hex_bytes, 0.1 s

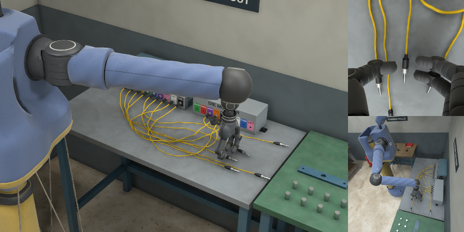R 224 1391 1835, 0 100 -1, 56 1 83, 31, tips 0 -28 158, 15 26 160, -15 26 160. Base. Camera 1414, 0 55 84, 100 0 0

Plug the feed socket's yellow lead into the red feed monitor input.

8087FD83D800800800D9C80085B7F78007C17FC8007BC7FE800800800
